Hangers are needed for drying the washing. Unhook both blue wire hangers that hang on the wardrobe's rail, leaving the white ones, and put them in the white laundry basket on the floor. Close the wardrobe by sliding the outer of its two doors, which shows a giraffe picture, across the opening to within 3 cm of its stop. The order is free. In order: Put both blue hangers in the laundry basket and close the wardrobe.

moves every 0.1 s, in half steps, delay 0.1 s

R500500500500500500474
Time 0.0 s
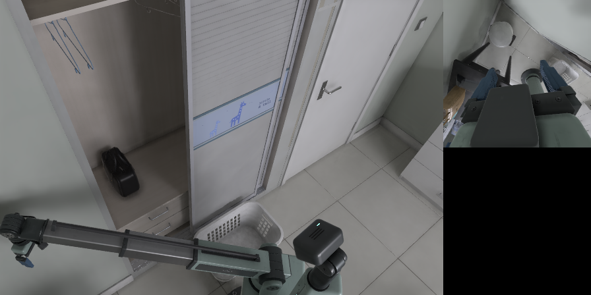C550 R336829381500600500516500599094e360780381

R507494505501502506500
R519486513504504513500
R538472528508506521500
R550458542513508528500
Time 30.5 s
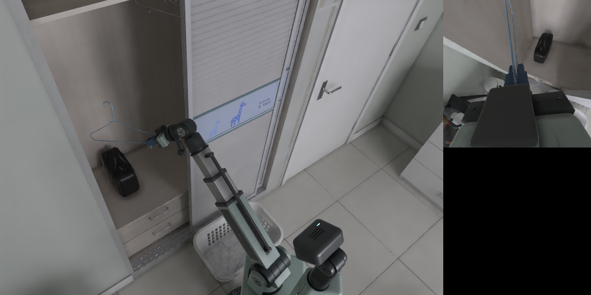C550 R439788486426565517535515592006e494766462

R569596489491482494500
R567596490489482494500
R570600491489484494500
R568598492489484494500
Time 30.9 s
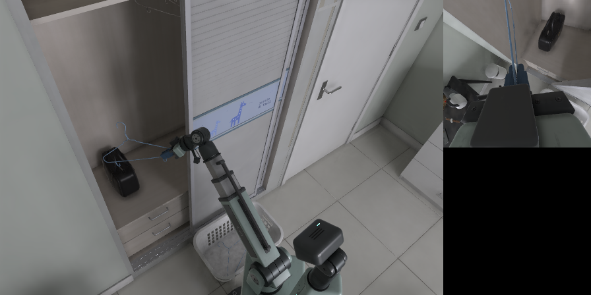C550 R455811484428569501522522595006e507783466

R568596492491484494500
R566598496490486492500
R569600498490488492500
R567600498488488492500
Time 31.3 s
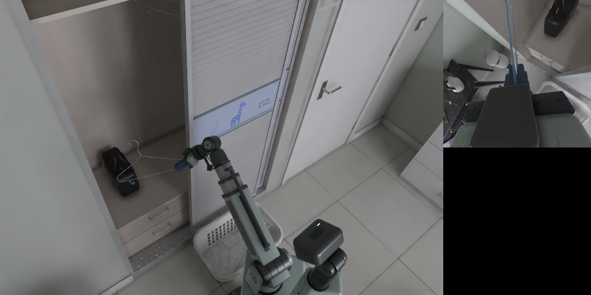C550 R469831483432572488514528595006e518799470

R565600500488488492500
R564600505490490492500
R566602506490492490500
R564600507490492490500
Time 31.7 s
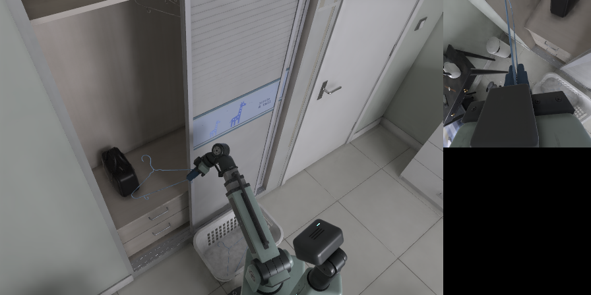C550 R480850483436574479509534594006e527816474

R563602509490492490500
R563602511492494489500
R563602513492494487500
R561600513490494488500
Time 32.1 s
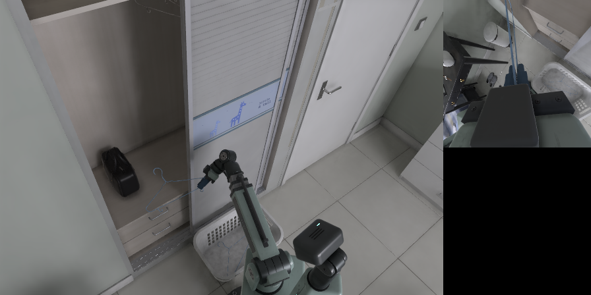C550 R495874486444577469507541591006e534832479

R562602515490496488500
R561600513492496487500
R561600513492496487500
R562600515490498488500
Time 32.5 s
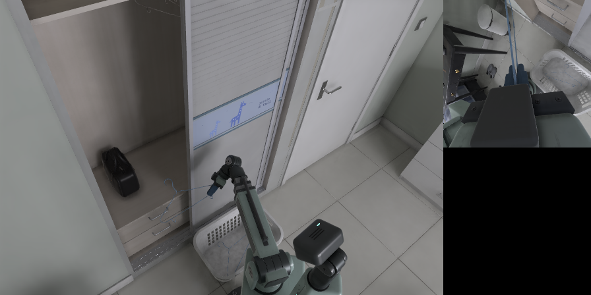C550 R506892488451579463508547588006e541849485

R562600515489498486500
R562598515489498486500
R562598515489498486500
R563598513489498486500
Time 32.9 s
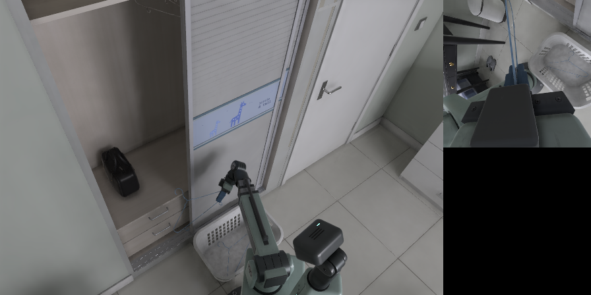C550 R519913491458579455511553584006e548865492

R565602512489498486500
R561598513489498486500
R561598513489498484500
R561600513489498484500
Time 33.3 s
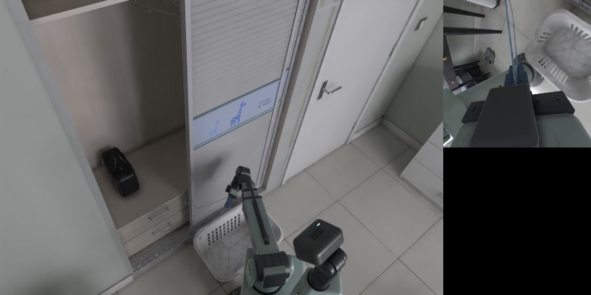C550 R534937494469579447517559579006e554883499

R563600511489498486500
R561600511489500486500
R559598512487500486500
R559600512487500486500
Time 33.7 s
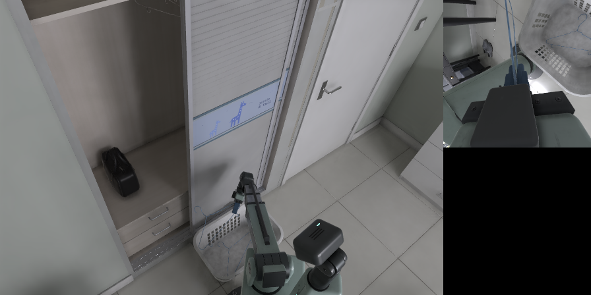C550 R545955496475577441522564574006e561903506

R551590511490500488500
R544580508490500490500
R532560506493500493500
R523544506495500495500
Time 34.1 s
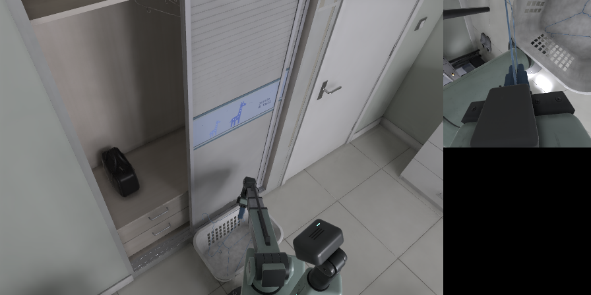C550 R554972498480574436527567569006e566919512

R511522502
hold
hold
hold
R507524503496502499500
